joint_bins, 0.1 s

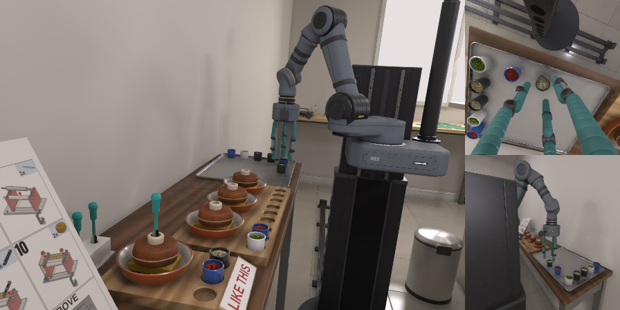R joints 53 76 15 132 -10 39 -111, -10 -333 72, 0 0 -100, 47 89 0, 54. Torso joints 748. Base. Camera 1304 -192 359, -94 -24 -22, -26 96 5

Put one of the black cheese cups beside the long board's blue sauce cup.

127 130 134 131 131 118 130 98 128 128 128 128
